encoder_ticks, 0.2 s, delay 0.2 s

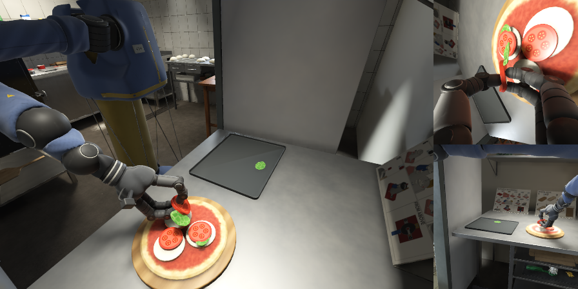R joints 69 93 -90 100 -27 13 -108, 701 -697 87, 62 33 -71, -63 -34 -70, 3, tips 0 -17 159, 15 9 161, -15 8 161. Torso joints 721. Base. Camera 947 -1018 516, -31 80 -52, 94 34 -4
2835,3109,1022,3184,1741,2196,818,3,0,-17,159,15,9,161,-15,8,161,721,0,0,2048

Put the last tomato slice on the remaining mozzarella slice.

2832,3108,1021,3182,1741,2194,816,0,0,-13,157,15,5,159,-15,5,159,721,0,0,2048
